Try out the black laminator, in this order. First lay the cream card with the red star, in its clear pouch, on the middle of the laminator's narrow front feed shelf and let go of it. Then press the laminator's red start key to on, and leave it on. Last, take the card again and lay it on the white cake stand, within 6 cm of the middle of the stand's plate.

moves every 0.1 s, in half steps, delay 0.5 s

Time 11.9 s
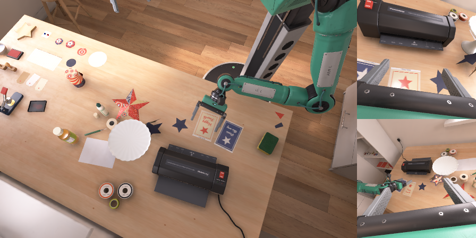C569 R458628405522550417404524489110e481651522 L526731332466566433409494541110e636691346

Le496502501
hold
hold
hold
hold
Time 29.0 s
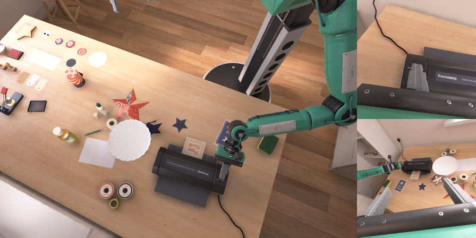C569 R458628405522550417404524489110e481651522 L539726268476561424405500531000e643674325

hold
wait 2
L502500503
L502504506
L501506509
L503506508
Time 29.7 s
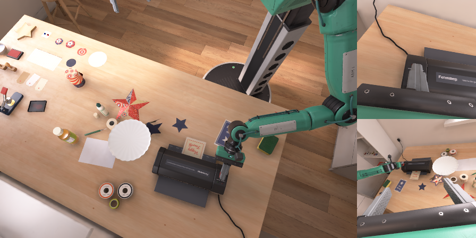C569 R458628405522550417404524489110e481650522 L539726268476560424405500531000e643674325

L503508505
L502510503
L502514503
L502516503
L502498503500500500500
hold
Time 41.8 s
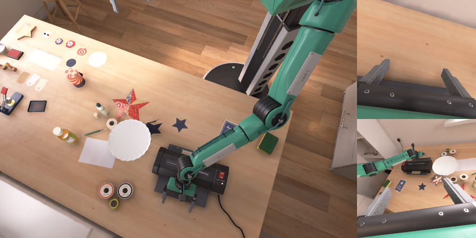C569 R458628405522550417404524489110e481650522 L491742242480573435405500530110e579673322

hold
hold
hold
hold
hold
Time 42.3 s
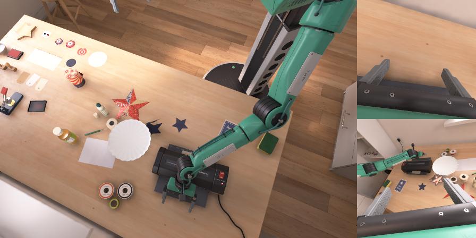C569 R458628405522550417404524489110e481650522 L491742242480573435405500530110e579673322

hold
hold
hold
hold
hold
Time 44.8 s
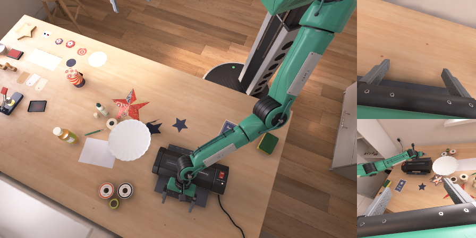C569 R458628405522550417404524489110e481650522 L491742242480573435405500530110e579673322

hold
hold
hold
hold
hold
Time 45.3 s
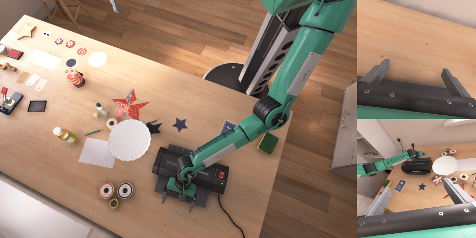C569 R458628405522550417404524489110e481650522 L491742242480573435405500530110e579673322

hold
hold
hold
hold
hold
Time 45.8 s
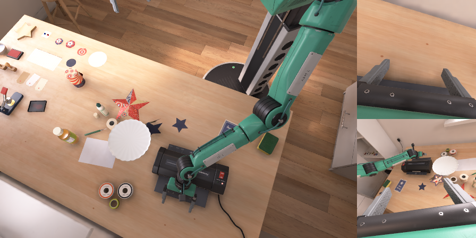C569 R458628405522550417404524489110e481650522 L491742242480573435405500530110e579673322

hold
hold
hold
hold
hold
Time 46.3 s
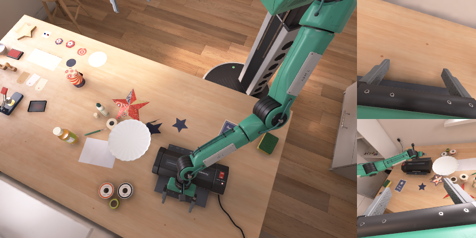C569 R458628405522550417404524489110e481650522 L491742242480573435405500530110e579673322

hold
hold
hold
hold
hold
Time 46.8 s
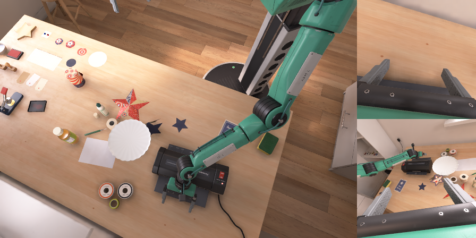C569 R458628405522550417404524489110e481650522 L491742242480573435405500530110e579673322

hold
hold
hold
hold
hold
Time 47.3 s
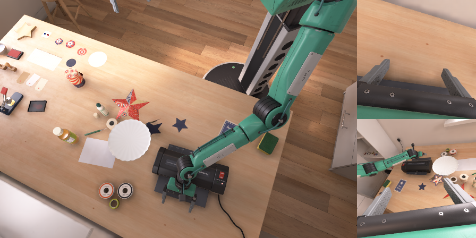C569 R458628405522550417404524489110e481650522 L491742242480573435405500530110e579673322

hold
hold
hold
hold
hold
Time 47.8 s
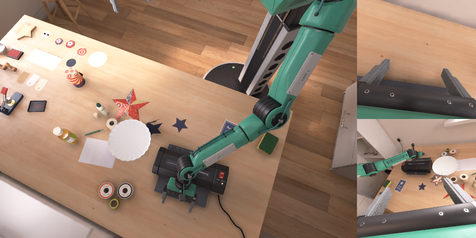C569 R458628405522550417404524489110e481650522 L491742242480573435405500530110e579673322

hold
hold
hold
hold
hold
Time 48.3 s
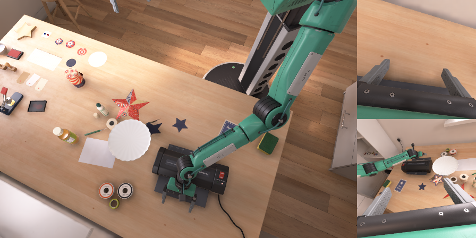C569 R458628405522550417404524489110e481650522 L491742242480573435405500530110e579673322

hold
hold
hold
hold
hold
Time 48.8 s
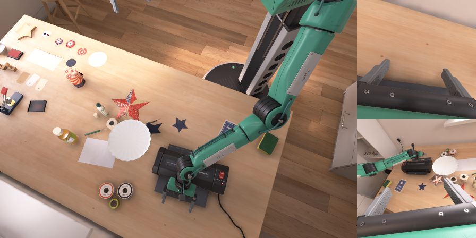C569 R458628405522550417404524489110e481650522 L491742242480573435405500530110e579673322

hold
hold
hold
hold
hold
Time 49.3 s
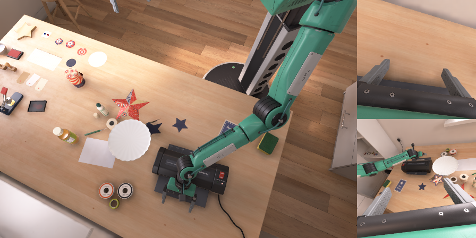C569 R458628405522550417404524489110e481650522 L491742242480573435405500530110e579673322

hold
hold
hold
hold
hold
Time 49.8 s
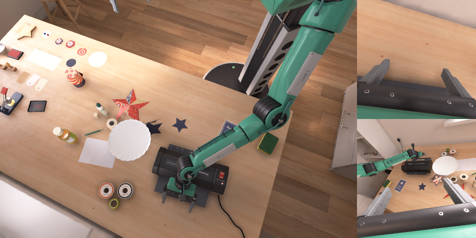C569 R458628405522550417404524489110e481650522 L491742242480573435405500530110e579673322

hold
hold
hold
hold
hold
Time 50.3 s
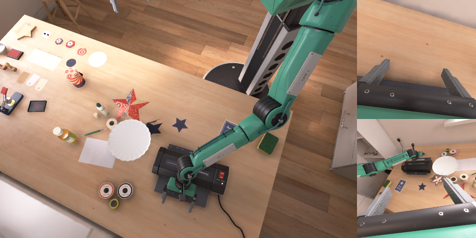C569 R458628405522550417404524489110e481650522 L491742242480573435405500530110e579673322

hold
hold
hold
hold
hold
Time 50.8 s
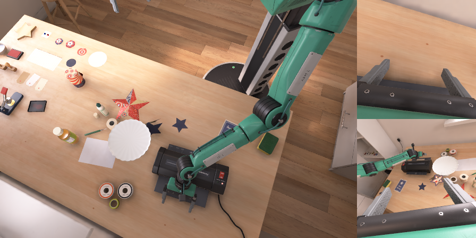C569 R458628405522550417404524489110e481650522 L491742242480573435405500530110e579673322

hold
hold
hold
hold
hold
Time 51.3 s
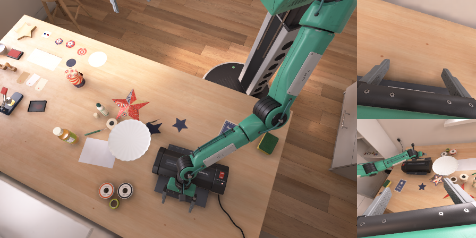C569 R458628405522550417404524489110e481650522 L491742242480573435405500530110e579673322

hold
hold
hold
hold
hold
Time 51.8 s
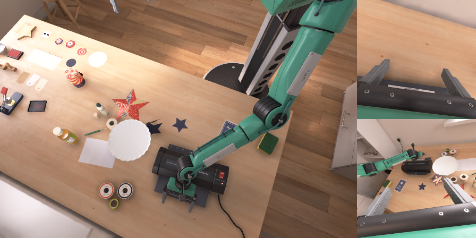C569 R458628405522550417404524489110e481650522 L491742242480573435405500530110e579673322

hold
hold
hold
hold
hold
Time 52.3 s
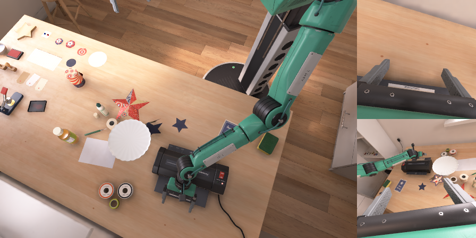C569 R458628405522550417404524489110e481650522 L491742242480573435405500530110e579673322

hold
hold
hold
hold
hold
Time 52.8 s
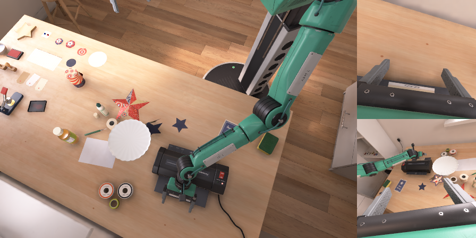C569 R458628405522550417404524489110e481650522 L491742242480573435405500530110e579673322

hold
hold
hold
hold
hold
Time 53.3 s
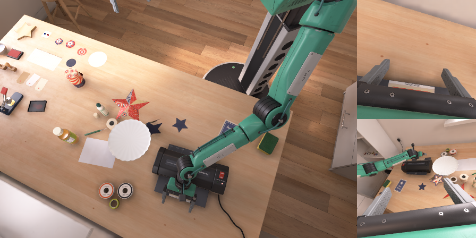C569 R458628405522550417404524489110e481650522 L491742242480573435405500530110e579673322

hold
hold
hold
hold
hold
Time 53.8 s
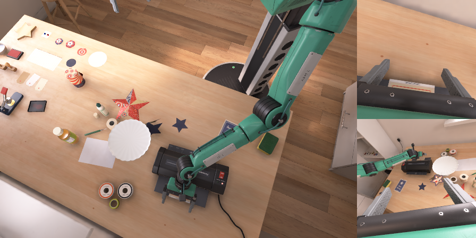C569 R458628405522550417404524489110e481650522 L491742242480573435405500530110e579673322

hold
hold
hold
hold
hold
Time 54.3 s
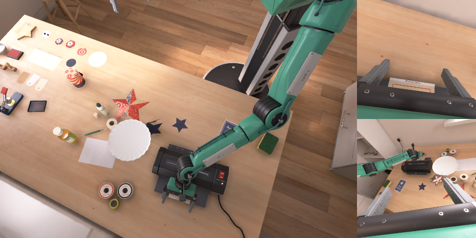C569 R458628405522550417404524489110e481650522 L491742242480573435405500530110e579673322

hold
hold
hold
hold
hold
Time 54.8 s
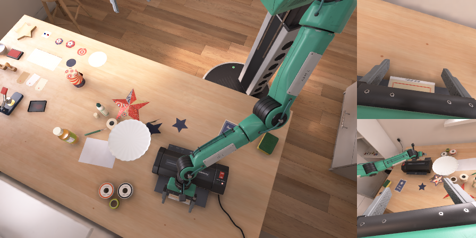C569 R458628405522550417404524489110e481650522 L491742242480573435405500530110e579673322

hold
hold
hold
hold
hold
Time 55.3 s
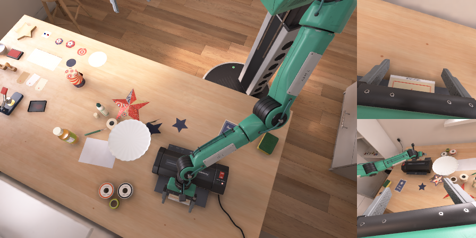C569 R458628405522550417404524489110e481650522 L491742242480573435405500530110e579673322

hold
hold
hold
hold
hold
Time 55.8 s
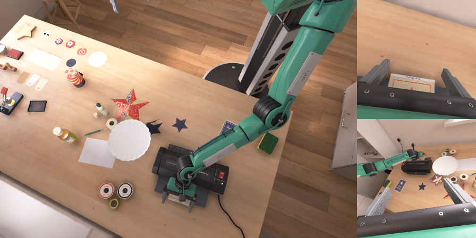C569 R458628405522550417404524489110e481650522 L491742242480573435405500530110e579673322

hold
hold
hold
hold
hold
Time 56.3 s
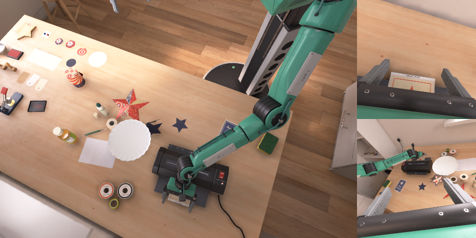C569 R458628405522550417404524489110e481650522 L491742242480573435405500530110e579673322

hold
hold
hold
hold
hold
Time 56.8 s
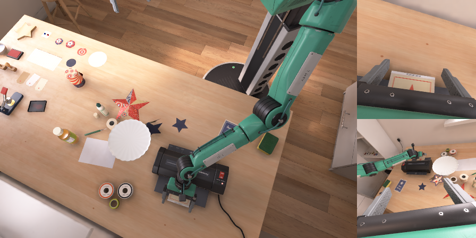C569 R458628405522550417404524489110e481650522 L491742242480573435405500530110e579673322

hold
hold
hold
hold
hold
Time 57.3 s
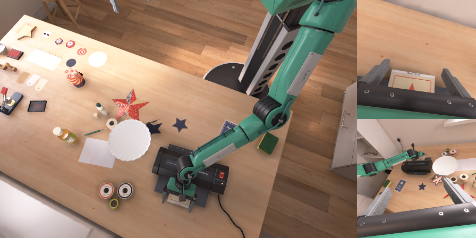C569 R458628405522550417404524489110e481650522 L491742242480573435405500530110e579673322

hold
hold
hold
hold
hold
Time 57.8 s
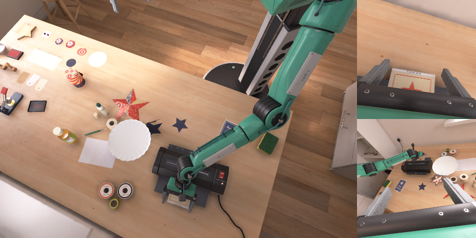C569 R458628405522550417404524489110e481650522 L491742242480573435405500530110e579673322

hold
hold
hold
hold
hold
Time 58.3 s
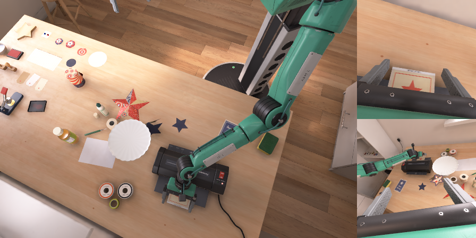C569 R458628405522550417404524489110e481650522 L491742242480573435405500530110e579673322

hold
hold
hold
hold
hold
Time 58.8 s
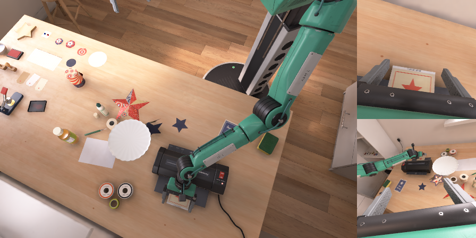C569 R458628405522550417404524489110e481650522 L491742242480573435405500530110e579673322

hold
hold
hold
hold
hold
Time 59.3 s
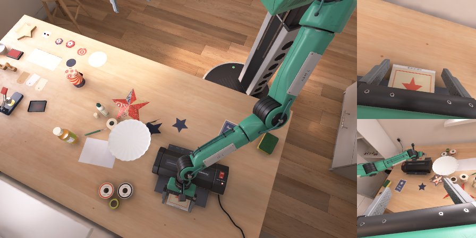C569 R458628405522550417404524489110e481650522 L491742242480573435405500530110e579673322

hold
hold
hold
hold
hold
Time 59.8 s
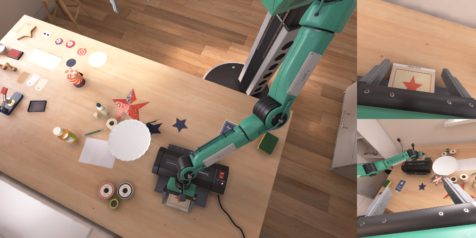C569 R458628405522550417404524489110e481650522 L491742242480573435405500530110e579673322

hold
hold
hold
hold
hold
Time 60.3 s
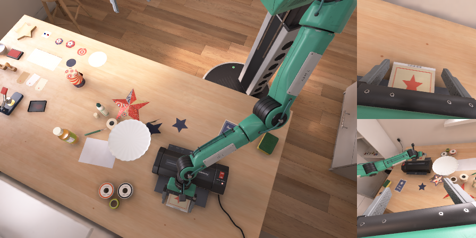C569 R458628405522550417404524489110e481650522 L491742242480573435405500530110e579673322

hold
hold
hold
hold
hold
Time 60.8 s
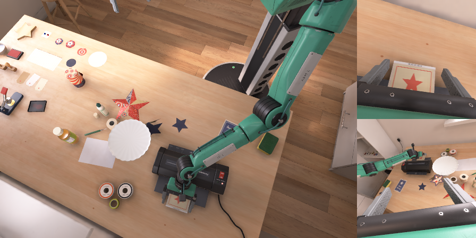C569 R458628405522550417404524489110e481650522 L491742242480573435405500530110e579673322

hold
hold
hold
hold
hold
